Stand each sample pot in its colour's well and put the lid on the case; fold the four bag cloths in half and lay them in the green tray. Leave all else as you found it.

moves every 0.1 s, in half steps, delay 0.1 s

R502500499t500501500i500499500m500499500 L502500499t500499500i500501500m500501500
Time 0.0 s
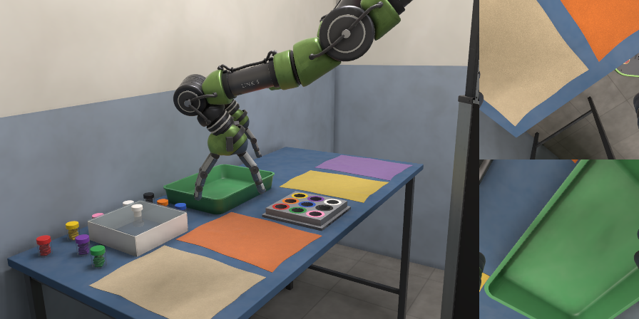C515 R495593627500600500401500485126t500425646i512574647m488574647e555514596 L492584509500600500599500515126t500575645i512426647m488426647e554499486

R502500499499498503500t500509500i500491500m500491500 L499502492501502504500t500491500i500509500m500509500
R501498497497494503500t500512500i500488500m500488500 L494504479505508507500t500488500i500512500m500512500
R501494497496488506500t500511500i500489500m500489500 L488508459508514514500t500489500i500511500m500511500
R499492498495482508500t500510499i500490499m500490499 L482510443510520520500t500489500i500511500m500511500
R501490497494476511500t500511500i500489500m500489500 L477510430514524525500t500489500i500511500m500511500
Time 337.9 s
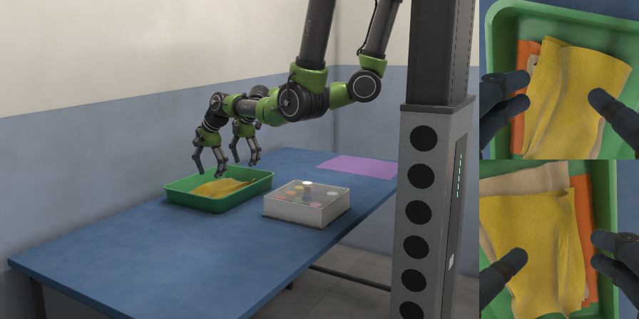C515 R501606654500600500575500434054t500464645i512535647m488535647e597539623 L473606622501600500414501552050t500534645i512467647m488467646e539539545

R477530485500514500500 L501532514500486500500
R480532490500512500500 L499534513500488500500
R486534491500508500500 L500536510500490500500
R492538493500506500500 L501538504
R496540495 L501540502
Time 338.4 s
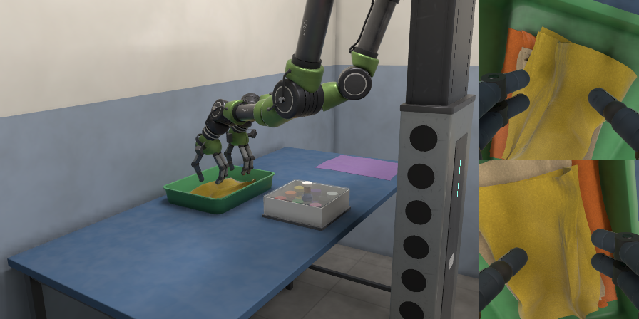C515 R496613652501600500568499426055t500464645i512535647m488535647e590537623 L472613626501600499409501542050t500534645i512467647m488467646e537537550

R499538498 L503538500
R502534499 L502534499
R502524499 L502522499
L502512499
hold
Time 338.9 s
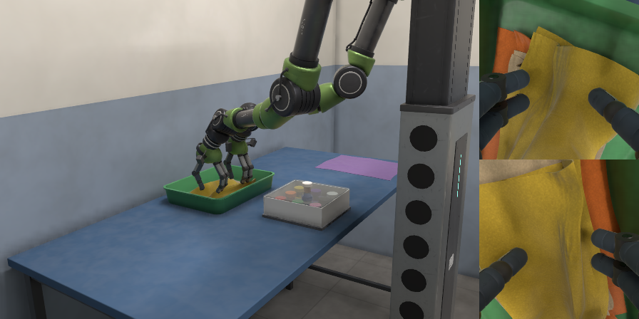C515 R495621651501600500567499426055t500464645i512535647m488535647e586536624 L472621626501600499409501541050t500534645i512467647m488467646e535537552

hold
hold
R502510499 L502510499
R500518500 L502518499
R500526500 L502524499
R500526500 L502526499500498500500
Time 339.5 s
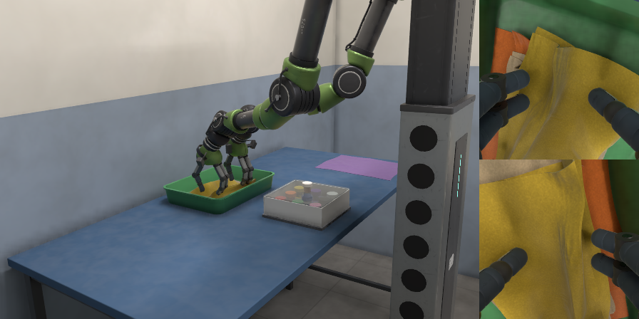C515 R495622651501600500567499426055t500464645i512535647m488535647e585535624 L472622626501600500409501541050t500534645i512467647m488467646e535536553

R501526502501500502500 L502526499
R500524500 L502524499
R500516500 L502516499500500500500
hold
R502504499 L502504499
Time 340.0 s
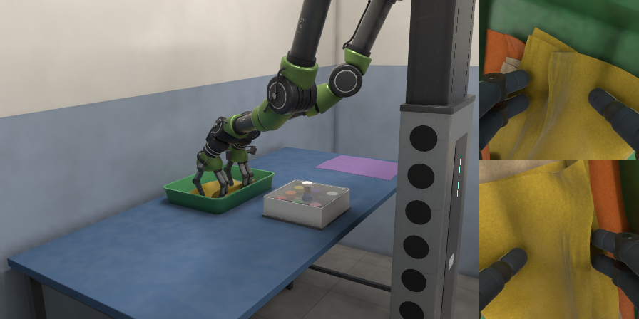C515 R495627652500600500567500426055t500464645i512535647m488535647e583534624 L472627626501600499409501541050t500534645i512467647m488467646e533535555

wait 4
R502502499 Lm500500501
R502504499 L502504499
R502506499 L502506499
R502506499 L502508499
R502506499 L503508500
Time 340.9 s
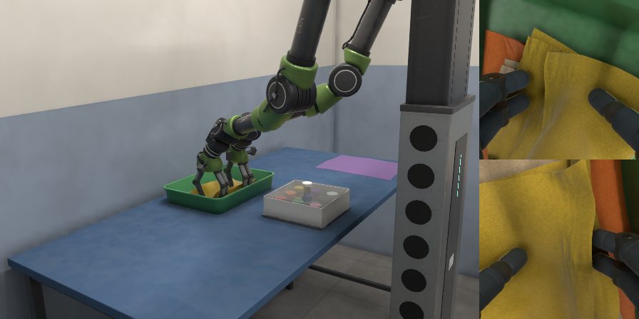C515 R495628651500600500567500426055t500464645i512535647m488535647e583534624 L472628626501600499409501541050t500534645i512467647m488467647e533535555

R502506499
hold
R500504500 Lm500499500
hold
hold
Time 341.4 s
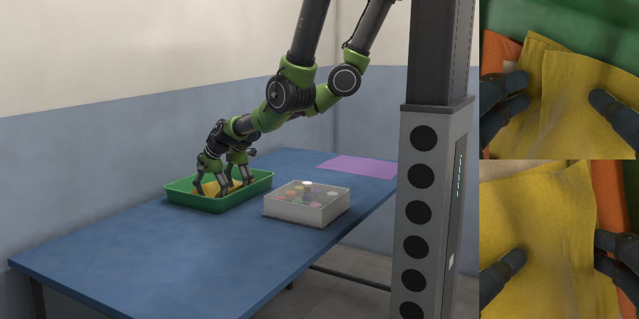C515 R495629651500600500567500426055t500464645i512535647m488535647e582534624 L473629626501600499409501541050t500534645i512467647m488467647e533535556

Lm500499499
hold
R502502499
R502504499 L502504499
R502506499
R502506499 L500504500
R503506500 Lm500500501
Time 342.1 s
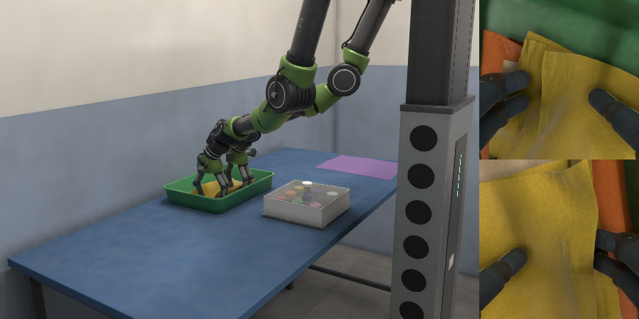C515 R495629651500600500567500426055t500464645i512535647m488535647e581534624 L473629626501600499409501541050t500534645i512467647m488467646e533535556

R503506500
L502504499
hold
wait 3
R500504500 L502502499500500500500
L500504500499500498500
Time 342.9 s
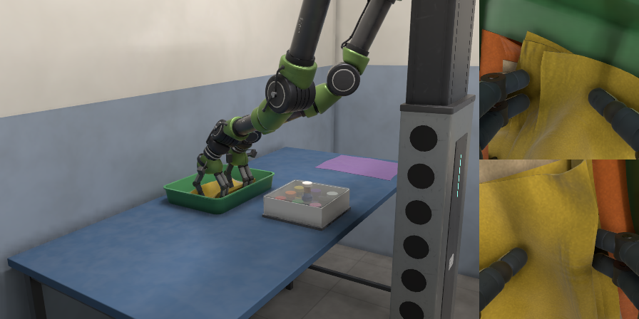C515 R495630652500600500567500426055t500464645i512535647m488535646e581534625 L473629626501600499409501541050t500534645i512467647m488467647e533535556

R502504499499500498500 L500504500498500497500
R502506499 L500504500498500497500
Rt500499501
L502504499
R502504499
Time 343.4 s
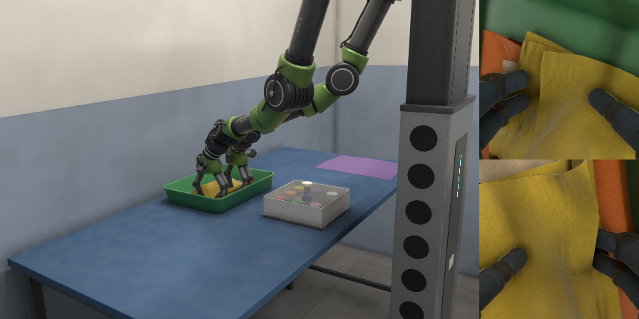C515 R495630652501600499567499426055t500464646i512536647m488536646e580533625 L473629626503600498409504541050t500534645i512467647m488467647e532534557

L502506499
Rt500499500
Rm500500501
Lm500499500
hold
Ri500500499 Lt500500501
R501504502t500490500i500509499m500509500 L499504498t500509501i500492500m500490500
R498506504t500479499i500519499m500520499 L496504501t500520500i500481500m500479500
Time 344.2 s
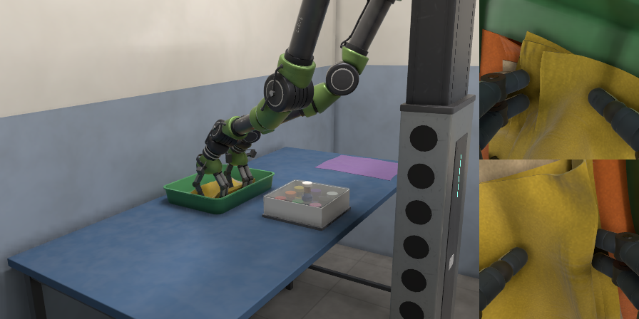C515 R495630652501600499567499426055t500463646i512536646m488536647e580533625 L472630626503600498409504541050t500534646i512467647m488467646e532534557

R496506505t500476498i500517500m500524498 L494504502t500523499i500483500m500477499
R495504506t500480497i500510500m500521498 L492506503t500521498i500490499m500480498
R495504506t500487498m500509499 L492506503t500514498
R493502508t500494499m500497500 L492504503t500504500m500500501
R495504506t500499500m500493501 L494502502t500491501i500504500m500509501
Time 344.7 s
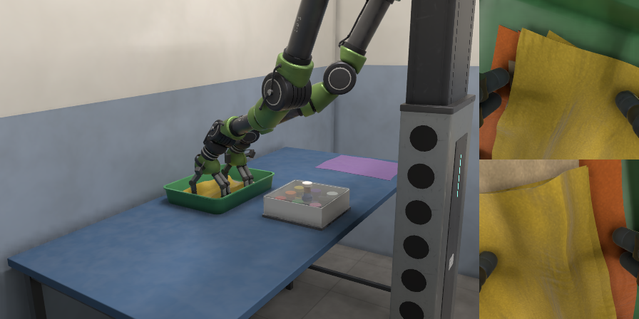C515 R494631653501600499567499426103t500436643i512553646m488560646e579533625 L471630627503600498409503541096t500559644i512450646m488442645e530534559

R495504506t500503501 L492502503t500482501i500509500m500514501
R495504506t500505502 L494504502t500497501i500502501m500502501
R496504505t500506501 L495506504499500498500t500491500i500508500m500506500
R498504504t500505501 L497506502t500488500i500512500m500510500
R498506504t500505501 Lt500491500i500510500m500509500
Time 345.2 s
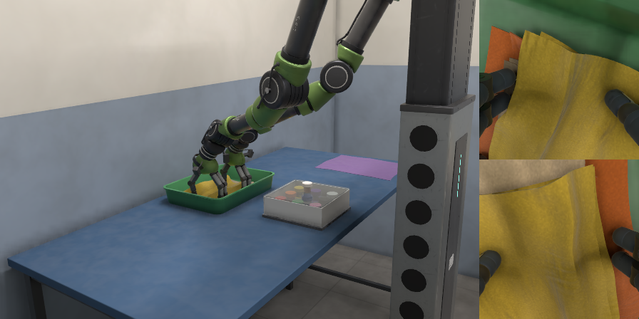C515 R492631655501600500567500426095t500441645i512553646m488554646e576531626 L469630627503600498409503541071t500546645i512460646m488455647e528532561

Rt500505501 L500506500t500494500i500506500m500506500
Rt500505501 Lt500495500i500504500m500504500
Rt500504501 Lt500496500
Rt500504501 Lt500497500
Li500502500
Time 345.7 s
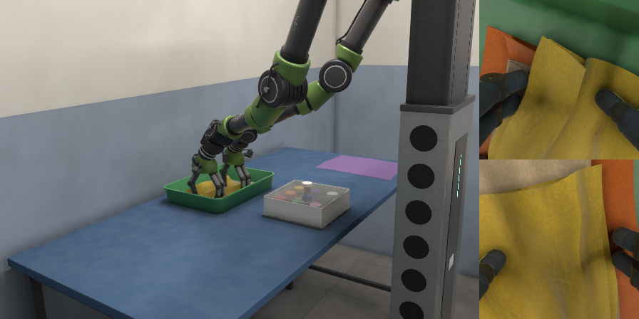C515 R491631655500600500567500426091t500445646i512553646m488554646e576531627 L468630628503600498409503541059t500540645i512467647m488462647e528532561

Rt500504500
R503506498
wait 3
Lt500499500
R503498498 L503498498i500499500
R503484498t500502501 L503486498t500498500i500498500
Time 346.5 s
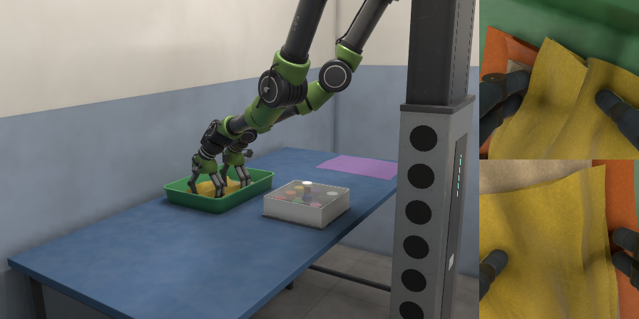C515 R491631655500600500567500425090t500447645i512553646m488554646e576531627 L469630628503600498409503541058t500540645i512468647m488462647e528532561

R503472498 L502474499i500496500m500501500
R502460499 L500462500i500496500
R504458499t500498499 L500458497
R505456504499498498500t500498499 L502458496500502500500
R509458506499494498500 L504460495501504502500
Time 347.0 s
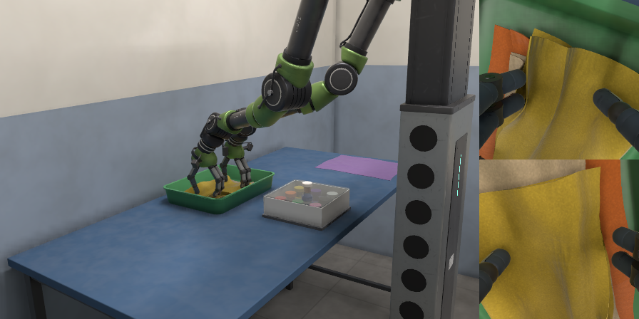C515 R492624655501600500567499426089t500447646i512553646m488554646e580533626 L469623627503600498409504541058t500538645i512464647m488462647e530534558

R510458507500492500500t500499500 L502460493501508502500
R513458508500490500500 L503460490501510502500
R515460511500490500500 L503460488501512502500
R515460511500490500500 L503460488501512502500
R515460511500490500500 L503460488501512502500
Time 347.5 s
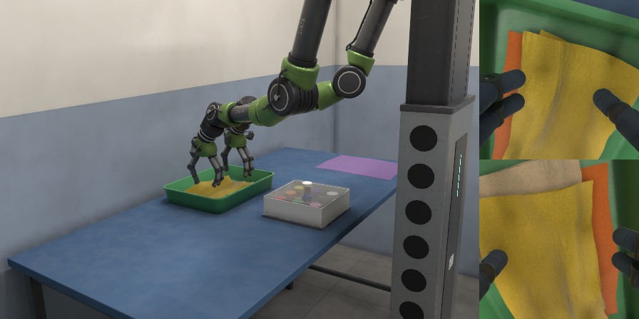C515 R495613657501600499572499431090t500446645i512553646m488554646e588536625 L469613625502600499412502548058t500538645i512463647m488462647e535537551

R515462511498490501500 L502462489501512502500
R514468509498490501500 L503468490501510502500
R510476507500492500500 L502478493
L502488496501504502500
hold
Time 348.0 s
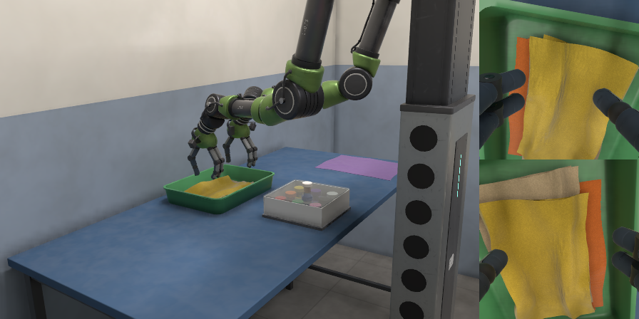C515 R497606659501600499576499435090t500446645i512553646m488554646e592537625 L469606624501600499415501553058t500538645i512463647m488462647e537538548

hold
hold
R517498493t500509500i500491500m500491500 L516498491t500492500i500508500m500508500
R534494485500498500500t500512500i500487500m500488500 L530496480t500498500i500502500m500502500
R556490474t500512500i500487500m500488500 L549490469500502500500t500490499i500508499m500508499
R572486467500496500500t500512500i500488500m500488500 L565486460500504500500t500495500i500505500m500505500
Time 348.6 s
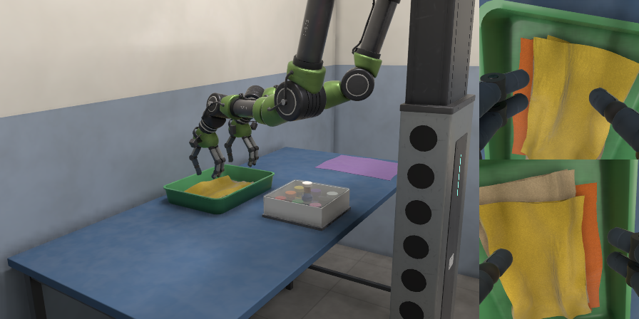C515 R499606658501600499577499436077t500453645i512546646m488547646e594538624 L471606623500600500416501554050t500534645i512467647m488466647e539539546

R585484460501494502500t500512500i500488500m500488500 L576484452500506500500m500505500
R591484458501494502500t500512500i500488500m500488500 L583484447500506500500t500497500i500504500m500504500
R589484459500494500500t500507500i500494500m500493500 L579484449500506500500t500494499i500504499m500505499
R583486464500496500500t500507498i500495499m500495499 L573486454t500486496i500511497m500511497
R571488468500496500500t500503500i500497500m500497500 L563488461500504500500t500498500i500502500m500502500
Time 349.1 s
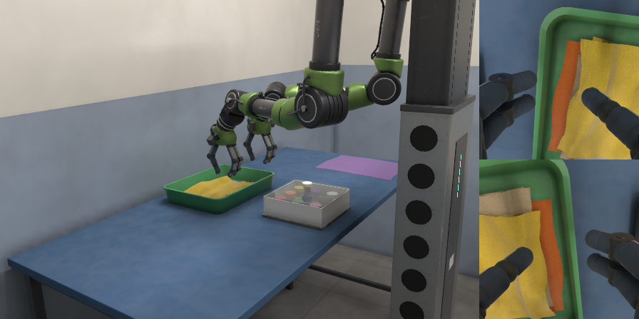C515 R518602650500600500579500439043t500470645i512529646m488530647e618541618 L488602612500600500418500557034t500526645i512474646m488474646e552541529

R562490472t500505499i500497499m500496499 L554490465t500504501i500498501
R548492477500498500500t500512497i500491498m500490498 L542494472m500496502
R535496484500498500500t500501500i500499500m500499500 L532496479499502498500t500503501
R520498490t500506499i500494500m500495500 L519498489t500501501
Rt500494502i500503501m500503501
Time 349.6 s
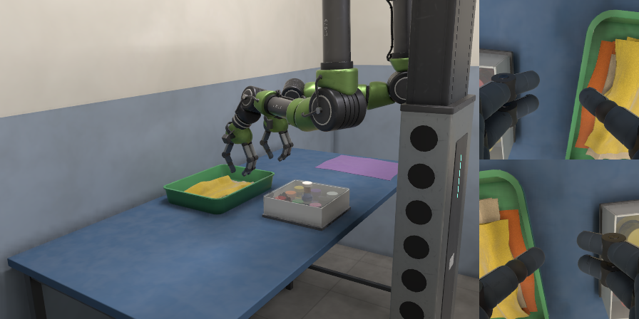C515 R530600645500600500580500440028t500478644i512523645m488524645e628540615 L498600605500600500419500559035t500526645i512475646m488475647e557541521

Ri500502501m500502501
hold
hold
hold
B498496500
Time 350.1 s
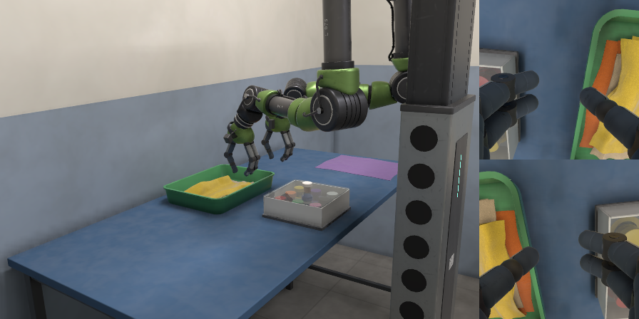C515 R530599644500600500580500441034t500474645i512525646m488525647e629540615 L499599605500600500419501559035t500527646i512475646m488475647e557541521

B495488500
R504502502 B491478500
B487470500
B484463500
B482456500
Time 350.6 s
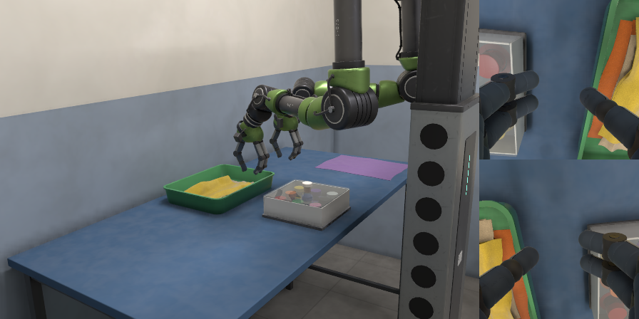C515 R542600652500600500580500441034t500474645i512525646m488525647e641540623 L511600612501600500419501559035t500527646i512475646m488475647e569541528

B479450500
B477446500
B476442500
B475439500
B474438500
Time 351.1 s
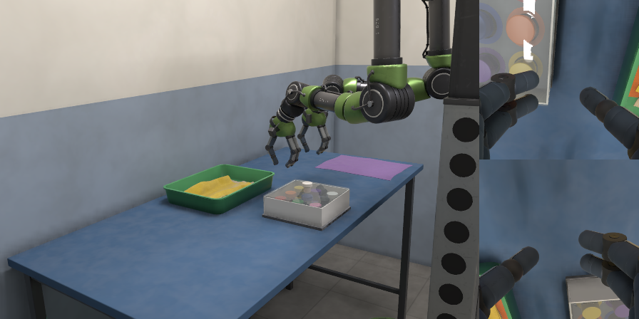C515 R568599667500600500580500441034t500474645i512525646m488525647e663540636 L536600627501600500419501559035t500527646i512475646m488475647e591541541

B473438500
B474439500
B475442500
B477445500
R499502498 B479449500
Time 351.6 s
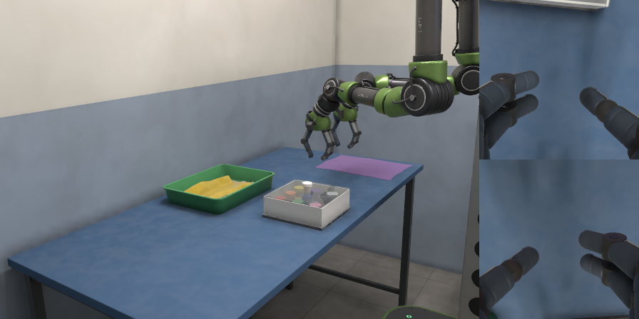C515 R602599687500600500580500441034t500474645i512525646m488525647e700540658 L571599647500600500419500559035t500527646i512475646m488475647e628541563

B481455500
B484463500
B487470500
B491478500
B494486500
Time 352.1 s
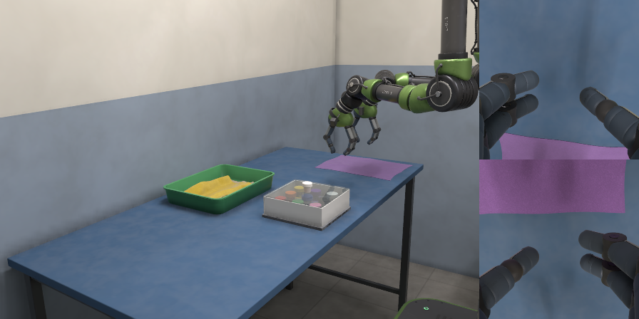C515 R620599698500600500580500441034t500474645i512525646m488525647e718540669 L589599658500600499419500559035t500527646i512475646m488475647e646541574

hold
B499499500
B500499500
B499498500
B499497500
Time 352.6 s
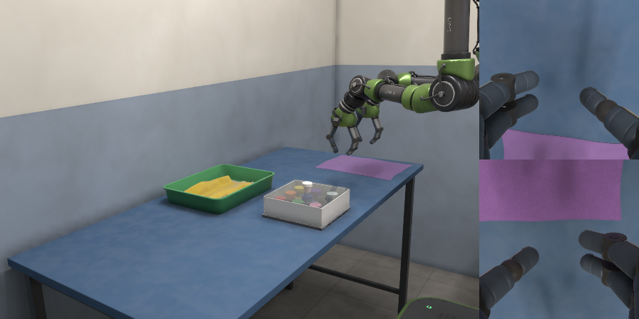C515 R621599699500600500580500441034t500474645i512525646m488525647e720540670 L590600659501600500419501559035t500527646i512475646m488475647e648541575

B498496500
B498495500
B498494500
B498494500
B497494500
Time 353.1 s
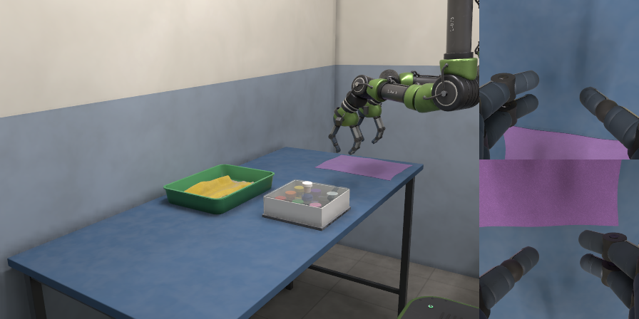C515 R624599700500600500580500441034t500474645i512525646m488525647e722540671 L592599661500600500419501559035t500527646i512475646m488475647e650541576

B497493500
B497492500
B496492500
B496491500
B496491500
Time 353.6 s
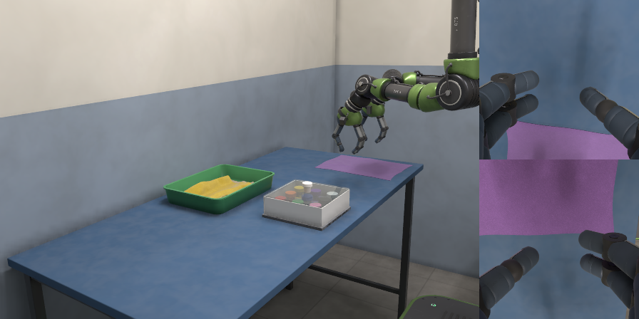C515 R628599703500600500580500441034t500474645i512525646m488525647e726540674 L597600663500600500419501559035t500527646i512475646m488475647e655541579

B496491500
B496490500
B496490500
B496490500
B496490500
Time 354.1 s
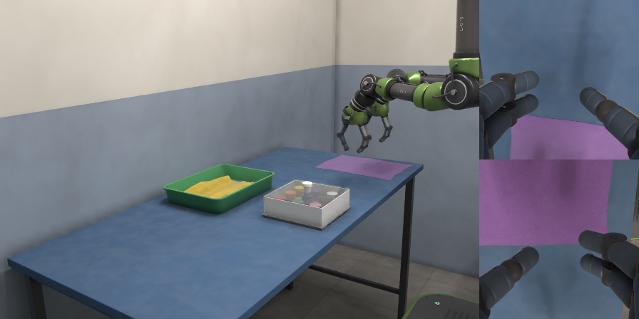C515 R633599705500600500580500441034t500474645i512525646m488525647e730540676 L601600666500600500419501559035t500527646i512475646m488475647e659541581

B496490500
B496491500
B496491500
B496491500
B496491500
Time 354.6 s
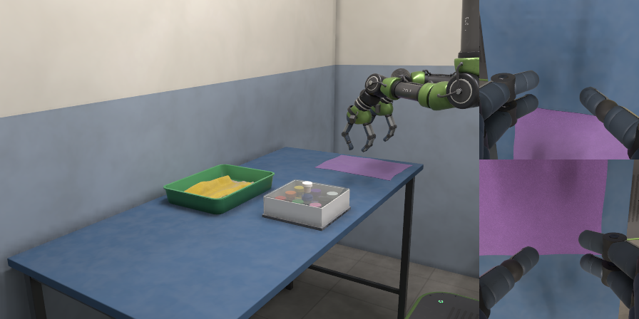C515 R638599708500600500580500441034t500474645i512525646m488525647e735540679 L606600669500600500419501559035t500527646i512475646m488475647e663541584

B497492500
B497493500
B497493500
B497493500
B498494500
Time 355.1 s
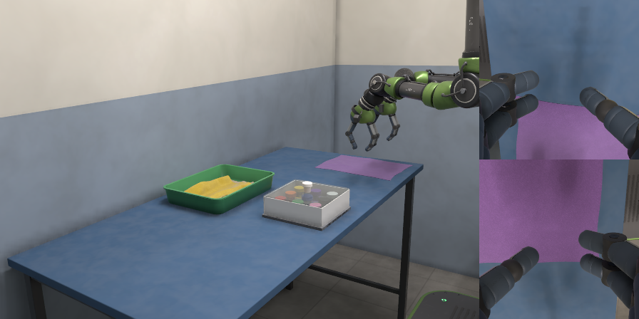C515 R641599711500600500580500441034t500474645i512525646m488525647e739540681 L610600671500600500419501559035t500527646i512475646m488475647e668541587

B498495500
B498496500
B498497500
B499497500
hold
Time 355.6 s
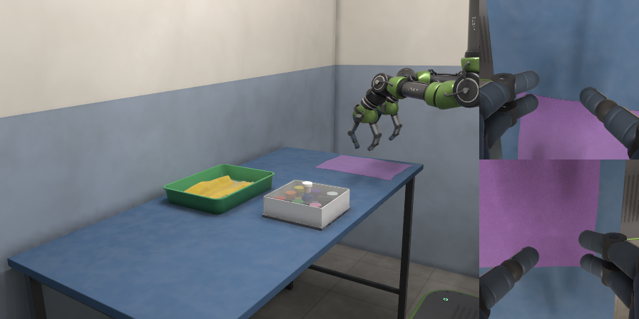C515 R644599712500600500580500441034t500474645i512525646m488525647e742540683 L612600672500600500419501559035t500527646i512475646m488475647e670541588

hold
hold
hold
hold
hold
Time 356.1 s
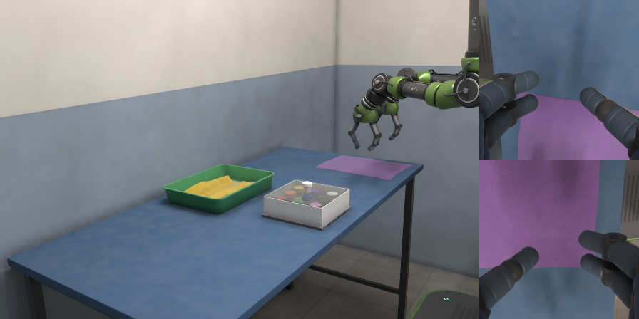C515 R644599712500600500580500441034t500474645i512525646m488525647e742540683 L612600673500600500419501559035t500527646i512475646m488475647e670541588

hold
hold
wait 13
R513506508500502500500t500499500i500501500m500501500 L513506508t500501500i500499500m500499500
R527510517500504500500 L527510517
R544516527500506500500 L544516527
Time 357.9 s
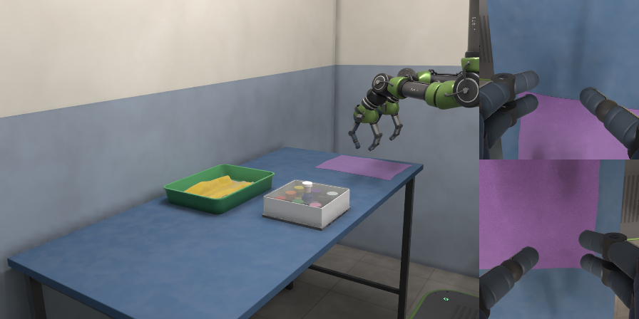C515 R646600714500600500580500440036t500473645i512526646m488526647e744540683 L614600674500600500419501559036t500527646i512474646m488474647e670541588

R554518533500508500500i500501500 L555518531500502500500
R562522537500508500500 L562520537
R563522538500508500500 L563522538
R563524538500508500500 L563522538500502500500
R560524538502510499500 L560524535
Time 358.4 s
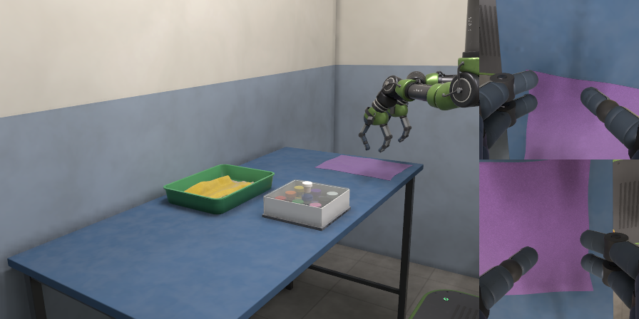C515 R657604721500600499577500436036t500473645i512526646m488526647e750539679 L626604681500600499420500559037t500528646i512474646m488474647e668541589

R554530533502508499500 L554530533503502500500
R546538526502506499500 L546538526
R532546516 L533546518
R521550509 L521550509
R514546505 L512546503
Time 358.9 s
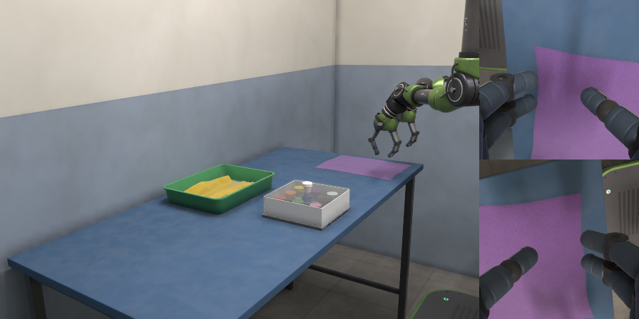C515 R667611727500600500573499432036t500473645i512526646m488526647e753538673 L636611687500600500420500560037t500528646i512474646m488474647e666541593

R508536501501502502500 L508536501
R504522499 L504522499
hold
L500504500
R500502500
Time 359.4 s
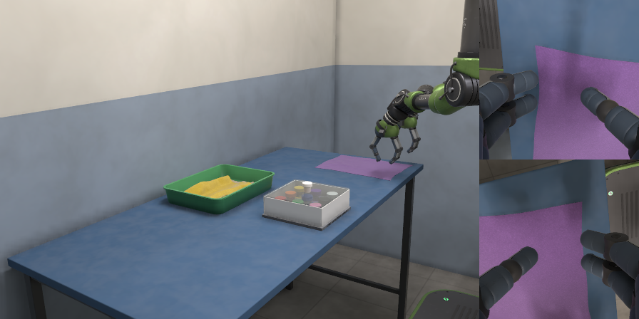C515 R668617727500600500573500431036t500473645i512526646m488526647e753538673 L637617687500600500420500560037t500528646i512474646m488474647e666541594

L500502500
R500504500 L500504500
R500514500 L501514502499498498500
R500528500 L500528503499496498500
R500542503499500498500 L499542506499494498500
R500552503 L498552507500494500500
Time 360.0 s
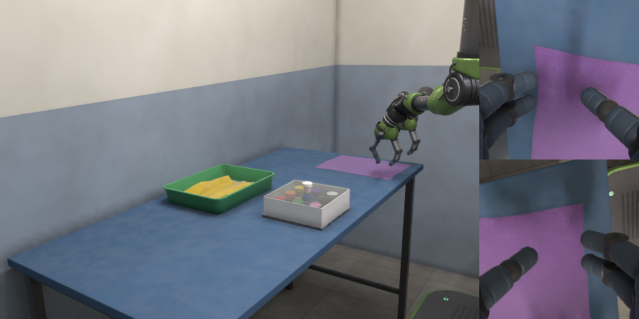C515 R668620727500600500573500431036t500473645i512526646m488526647e752538673 L637620688501600500419501559037t500528646i512474646m488474647e666541595

R500554503 L498552507500494500500
R500550500 L498550504
R500540500 L500540503
R500530500 L500530500
R502518499 L500518500
